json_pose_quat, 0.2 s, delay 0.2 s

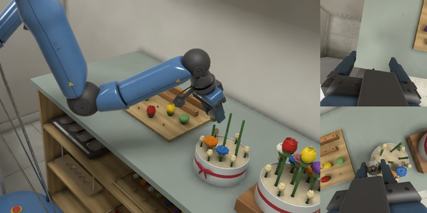R 496 -511 178, 49 -8 -87, -18 -98 -1, 40. L 400 238 194, 41 3 -91, -2 -100 -4, 94. Base. Camera -297 -1005 739, 63 58 -52, 71 -70 8
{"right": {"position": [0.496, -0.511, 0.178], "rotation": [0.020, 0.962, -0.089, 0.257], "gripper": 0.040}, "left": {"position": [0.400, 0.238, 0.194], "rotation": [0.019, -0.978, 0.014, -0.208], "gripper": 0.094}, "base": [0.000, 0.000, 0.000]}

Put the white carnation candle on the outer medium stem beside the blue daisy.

{"right": {"position": [0.488, -0.599, 0.196], "rotation": [0.021, 0.962, -0.089, 0.257], "gripper": 0.031}}
